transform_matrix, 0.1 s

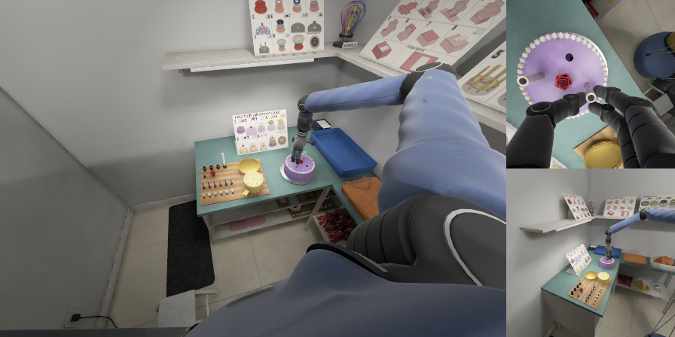R 679 -661 157, -10 6 -99, -55 83 10, 4, tips 0 -16 176, 15 13 178, -15 7 176. Base. Camera 127 -49 907, 60 -32 -73, -48 -88 0
matrix: -0.827 -0.554 -0.098 0.679 -0.561 0.826 0.059 -0.661 0.048 0.103 -0.993 0.157; gripper: 0.004; thumb: 0.000 -0.016 0.176; index: 0.015 0.013 0.178; middle: -0.015 0.007 0.176
base: 0.000 0.000 0.000

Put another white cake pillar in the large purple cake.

matrix: -0.827 -0.554 -0.095 0.678 -0.560 0.826 0.059 -0.661 0.046 0.102 -0.994 0.145; gripper: 0.000; thumb: 0.000 -0.013 0.175; index: 0.015 0.007 0.176; middle: -0.015 0.007 0.177
